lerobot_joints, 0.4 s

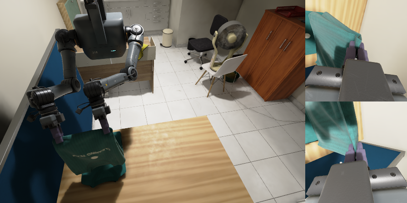R joints 53 -3 13 76 -56 -86 -49, 744 -203 1210, 66 15 -74, 74 5 67, 7. L joints 62 -13 -42 58 51 -88 84, 732 7 1206, 65 16 -75, 75 3 66, 9. Torso joints 519. Base. Camera 1139 151 1838, -65 13 -75, 19 98 1
{"right_j1.pos": 52.7, "right_j2.pos": -3.0, "right_j3.pos": 12.9, "right_j4.pos": 75.6, "right_j5.pos": -55.8, "right_j6.pos": -86.0, "right_j7.pos": -49.0, "right_grip.pos": 8, "left_j1.pos": 62.0, "left_j2.pos": -13.0, "left_j3.pos": -41.8, "left_j4.pos": 58.2, "left_j5.pos": 50.8, "left_j6.pos": -87.7, "left_j7.pos": 84.3, "left_grip.pos": 9, "t1.pos": 518.7, "forward.pos": 0.0, "left.pos": 0.0, "turn_left.pos": 0.0}

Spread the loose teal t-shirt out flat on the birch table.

{"right_j1.pos": 51.8, "right_j2.pos": 4.2, "right_j3.pos": 2.6, "right_j4.pos": 72.5, "right_j5.pos": -47.5, "right_j6.pos": -72.3, "right_j7.pos": -49.3, "right_grip.pos": 5, "left_j1.pos": 61.0, "left_j2.pos": -15.9, "left_j3.pos": -37.1, "left_j4.pos": 52.8, "left_j5.pos": 46.6, "left_j6.pos": -75.2, "left_j7.pos": 87.2, "left_grip.pos": 6, "t1.pos": 518.7, "forward.pos": 0.0, "left.pos": 0.1, "turn_left.pos": 0.0}
